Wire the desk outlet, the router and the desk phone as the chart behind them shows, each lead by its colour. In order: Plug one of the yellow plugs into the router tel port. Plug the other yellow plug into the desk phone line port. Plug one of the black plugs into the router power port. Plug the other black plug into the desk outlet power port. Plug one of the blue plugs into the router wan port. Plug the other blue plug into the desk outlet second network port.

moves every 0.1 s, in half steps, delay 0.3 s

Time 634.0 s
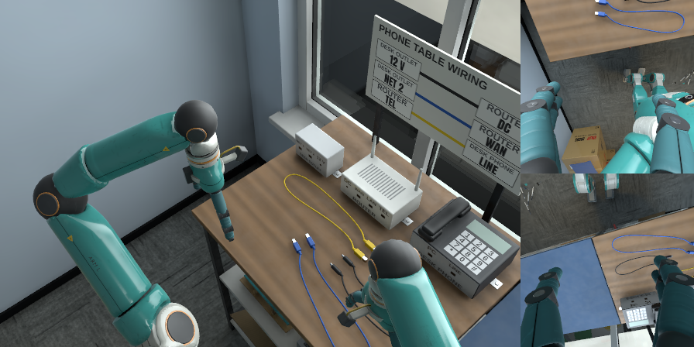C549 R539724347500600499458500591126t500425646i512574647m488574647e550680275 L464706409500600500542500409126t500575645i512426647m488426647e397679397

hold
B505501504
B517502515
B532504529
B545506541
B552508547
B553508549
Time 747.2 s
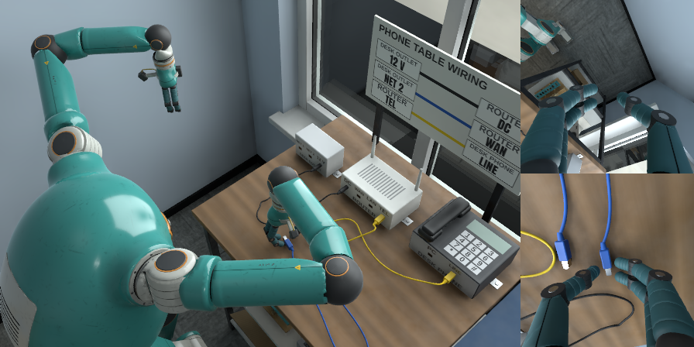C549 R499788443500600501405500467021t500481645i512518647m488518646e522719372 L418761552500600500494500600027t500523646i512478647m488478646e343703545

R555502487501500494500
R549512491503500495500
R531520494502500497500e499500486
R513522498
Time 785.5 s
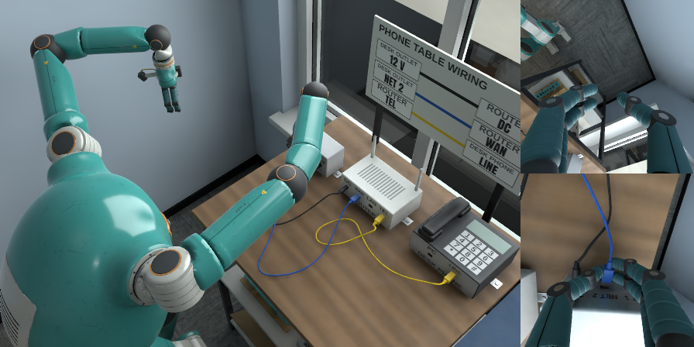C549 R514781505486599495424492565007t500488645i512512647m488513647e501725436 L418761552500600500494500600027t500523646i512478647m488478646e343703545

R504504497
R503504499
R499502502
R498502503
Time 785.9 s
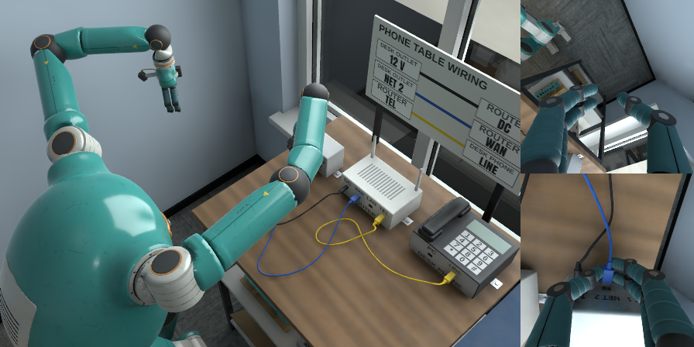C549 R514782504487599496424493565007t500488645i512512647m488512647e502726435 L418761552500600500494500600027t500523646i512478647m488478646e343703545

R499500506
hold
hold
R504500500
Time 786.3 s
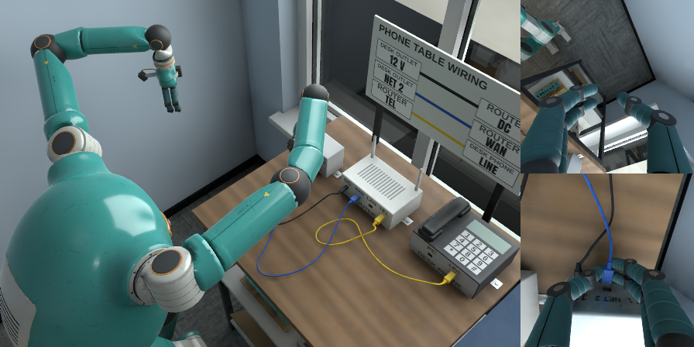C549 R514782505487599496424493565007t500488645i512512647m488512647e502726436 L418761552500600500494500600027t500523646i512478647m488478646e343703545

R506498501
hold
R503500502
R502502501
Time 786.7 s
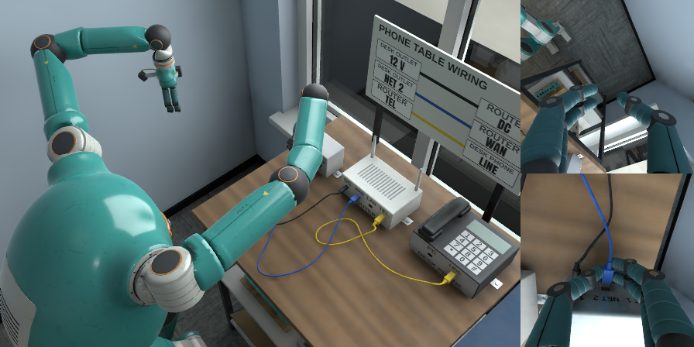C549 R514782505487599496424493565007t500488645i512512647m488512647e501726436 L418761552500600500494500600027t500523646i512478647m488478646e343703545

R502504501
R502502501
R499500502
hold
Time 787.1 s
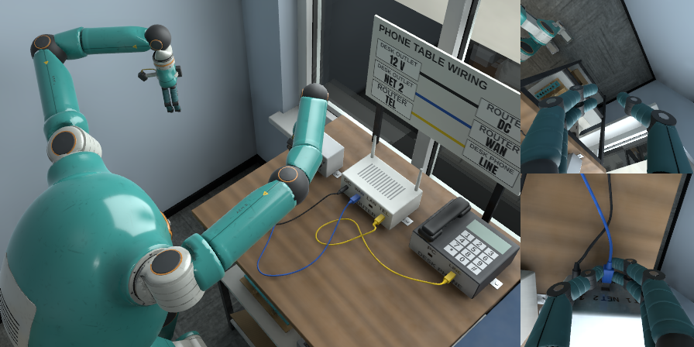C549 R514782505487599496424493565007t500488645i512512647m488512647e501726436 L418761552500600500494500600027t500523646i512478647m488478646e343703545

R501500503
R503500504
R503498504
hold
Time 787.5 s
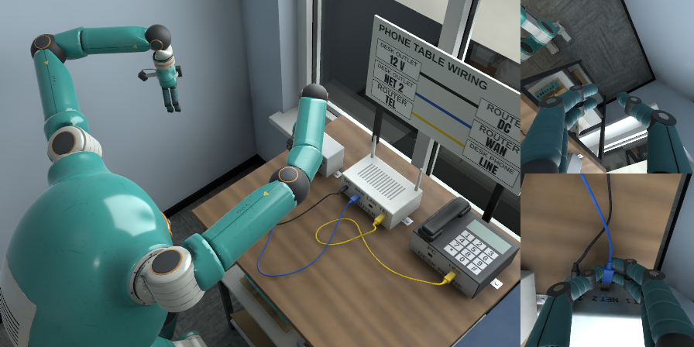C549 R514782505487599496424493565007t500488645i512512647m488512647e501726436 L418761552500600500494500600027t500523646i512478647m488478646e343703545

R503502502
R499502502
R498500503
R498498503
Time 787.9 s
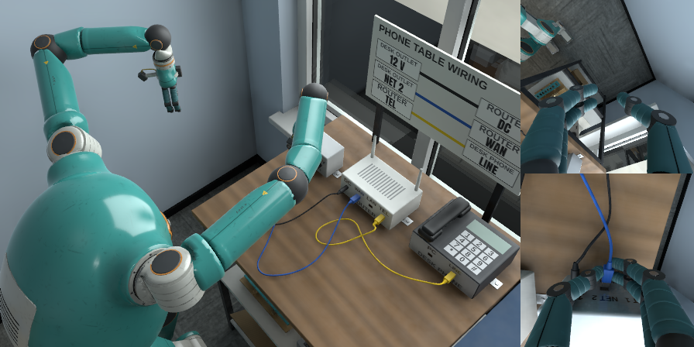C549 R514782505487599496424493565007t500488645i512512647m488512647e501726436 L418761552500600500494500600027t500523646i512478647m488478646e343703545

R497496501
hold
R501498503
R503500504
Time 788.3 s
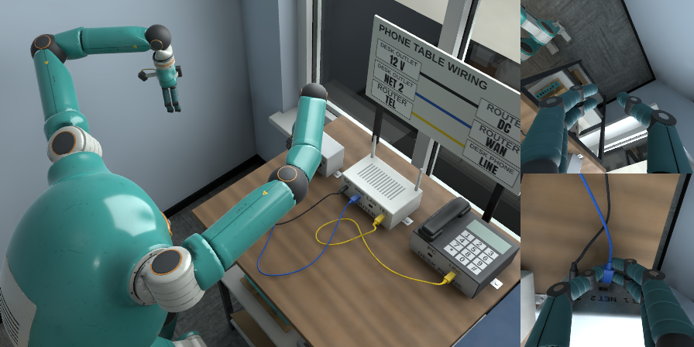C549 R513782506487599496424493565007t500488645i512512647m488512647e501726436 L418761552500600500494500600027t500523646i512478647m488478646e343703545

R504500505
R505502503
hold
R504502500
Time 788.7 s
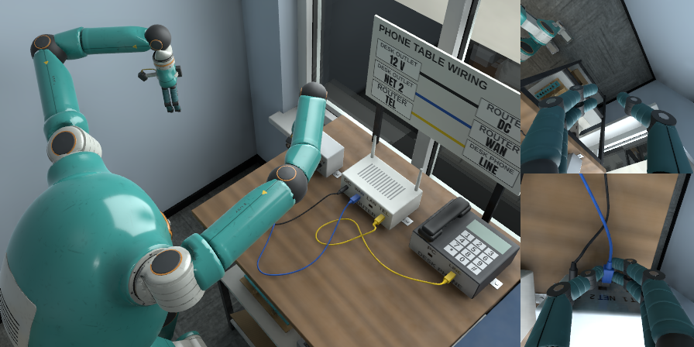C549 R513782506487599495424493565007t500488645i512512647m488512647e500726437 L418761552500600500494500600027t500523646i512478647m488478646e343703545

R503500499
R502502501
R500500500
R500496500
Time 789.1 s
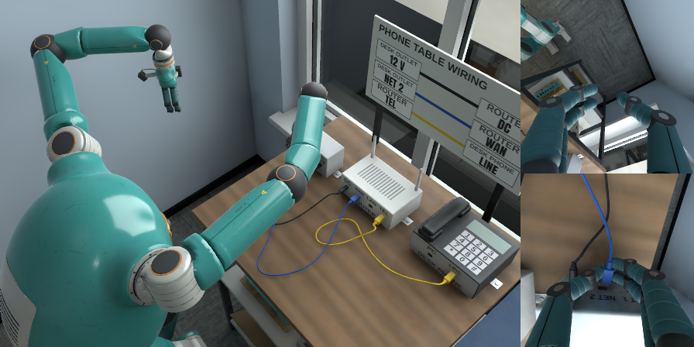C549 R513782506487599496424493565007t500488645i512512647m488512647e501726437 L418761552500600500494500600027t500523646i512478647m488478646e343703545

hold
R499498497
R499498497
R503498499
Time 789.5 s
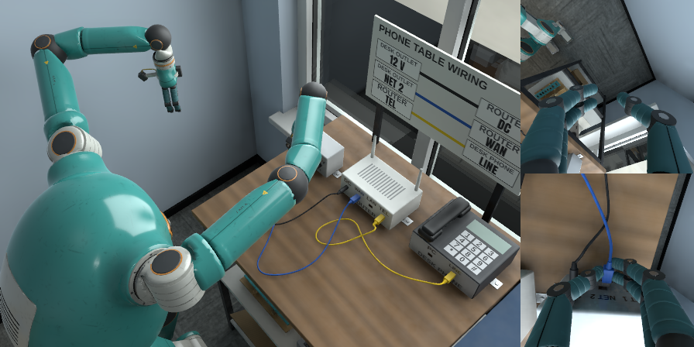C549 R513781506487599496424493565007t500488645i512512647m488512647e501725436 L418761552500600500494500600027t500523646i512478647m488478646e343703545

R503498502
R504500505
R504500505
hold
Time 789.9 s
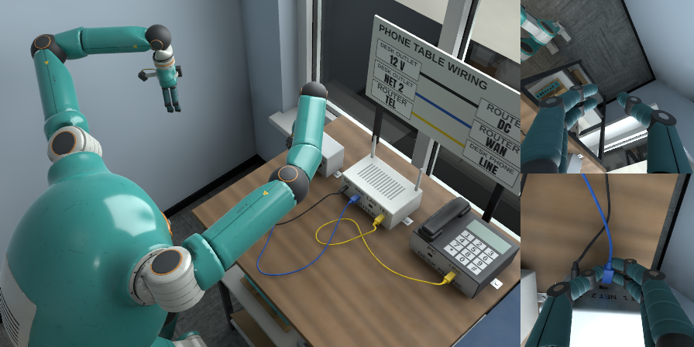C549 R514781506487599496424493565007t500488645i512512647m488512647e501725436 L418761552500600500494500600027t500523646i512478647m488478646e343703545

R504502505
R507504504
R507502504
R505502503
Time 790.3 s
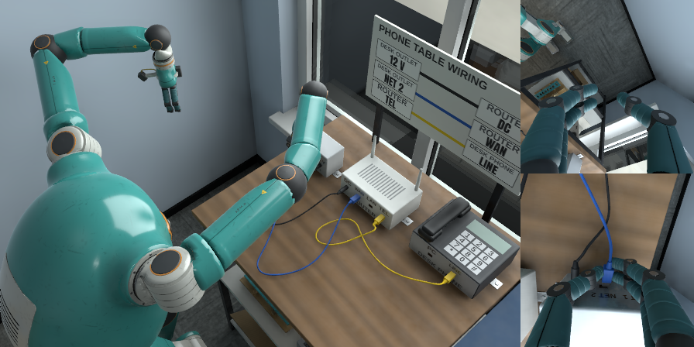C549 R514781506486599495424493565007t500488645i512512647m488512647e500725437 L418761552500600500494500600027t500523646i512478647m488478646e343703545

hold
R503502502
R503502499
hold
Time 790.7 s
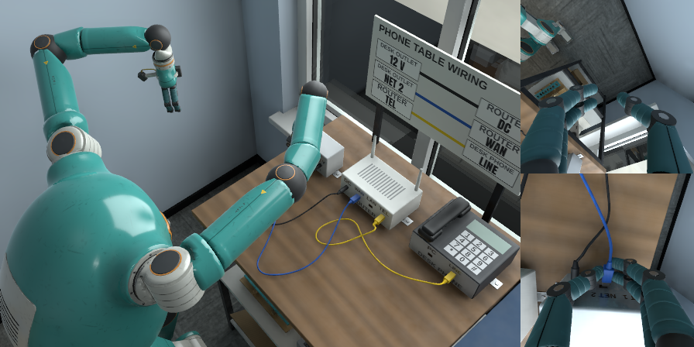C549 R514781506487599495424493565007t500488645i512512647m488512647e500725437 L418761552500600500494500600027t500523646i512478647m488478646e343703545

R503502502
R505500503
hold
R507502504
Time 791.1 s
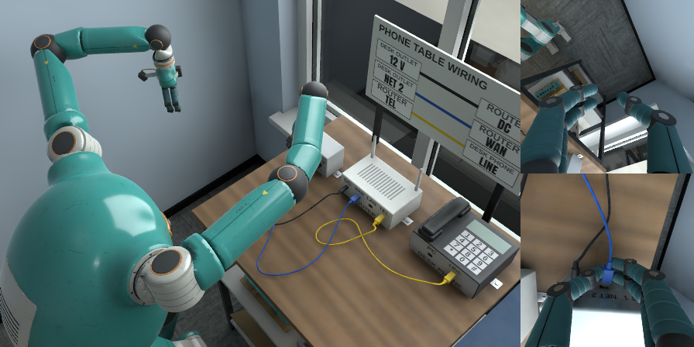C549 R514781505487599496424493565007t500488645i512512647m488512647e501725437 L418761552500600500494500600027t500523646i512478647m488478646e343703545

R505502503
R505500498
hold
hold
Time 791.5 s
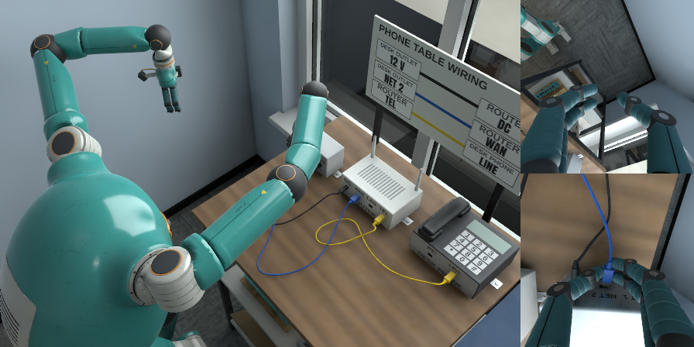C549 R514781506487599496424493565007t500488645i512512647m488512647e500725437 L418761552500600500494500600027t500523646i512478647m488478646e343703545

R505500503
R507502504
hold
R507500499
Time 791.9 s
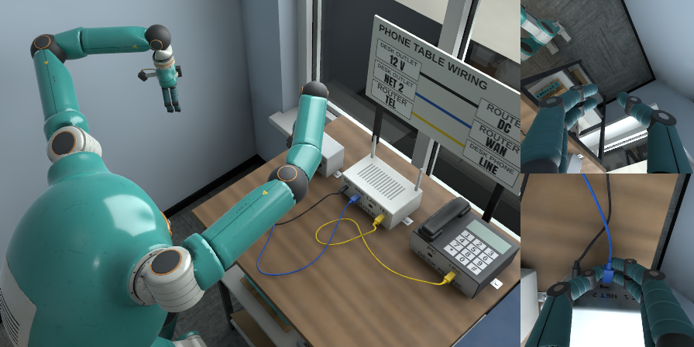C549 R514781505486599496424492565007t500488645i512512647m488512647e501725437 L418761552500600500494500600027t500523646i512478647m488478646e343703545

R505502498
hold
R506502501
R508502502
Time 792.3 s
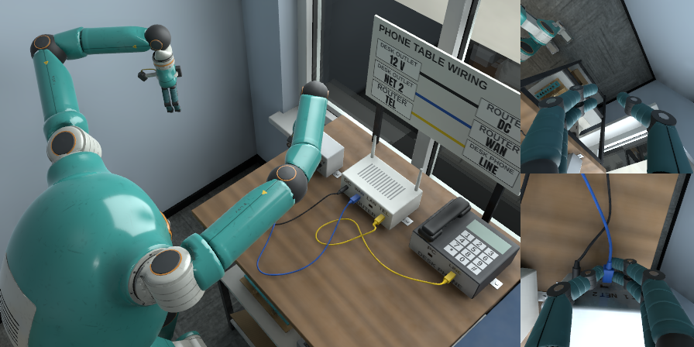C549 R514781505486599496424492565007t500488645i512512647m488513647e501725436 L418761552500600500494500600027t500523646i512478647m488478646e343703545

R507502504
R508502502
R508502498
R505504498
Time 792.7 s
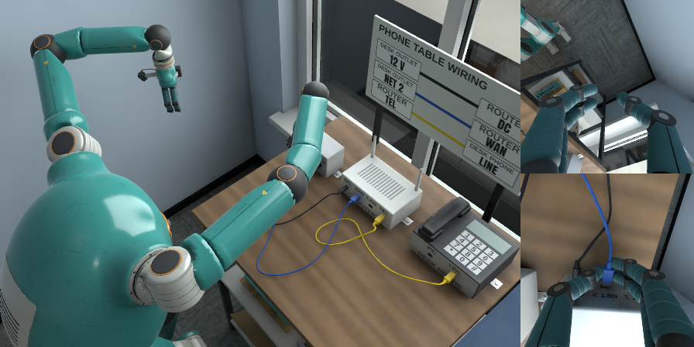C549 R514781505486599495424492564007t500488645i512512647m488512647e501725437 L418761552500600500494500600027t500523646i512478647m488478646e343703545

R506504501
R505502503
hold
R507502504
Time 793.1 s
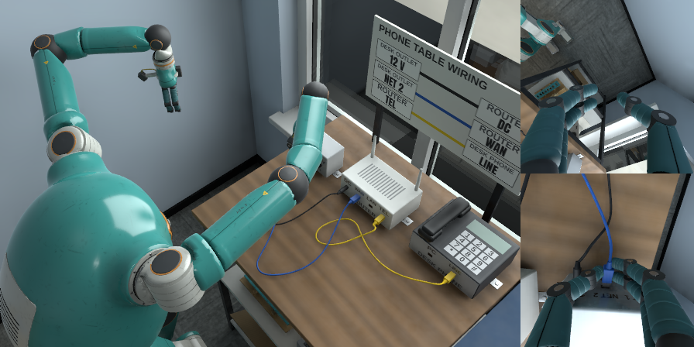C549 R514781505486599496424492565007t500488645i512512647m488512647e501726436 L418761552500600500494500600027t500523646i512478647m488478646e343703545

R506502501
hold
hold
hold
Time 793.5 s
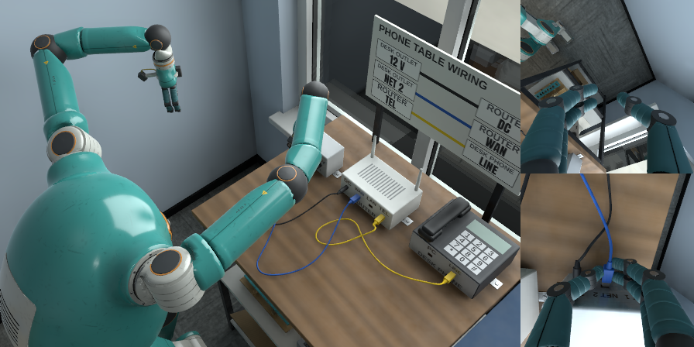C549 R514781505486599496424493565007t500488645i512512647m488512647e501725436 L418761552500600500494500600027t500523646i512478647m488478646e343703545

R501502498
R500504496503500495500
R498504495510502490500
R496504495516504484500
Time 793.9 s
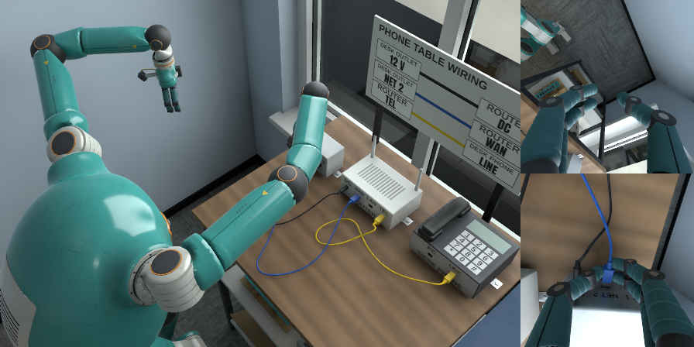C549 R514781505487599496424493565007t500488645i512512647m488512647e501726436 L418761552500600500494500600027t500523646i512478647m488478646e343703545

R494506494519504478500
R492506493523502476500
R494506494524502474500
R494506494523504476500
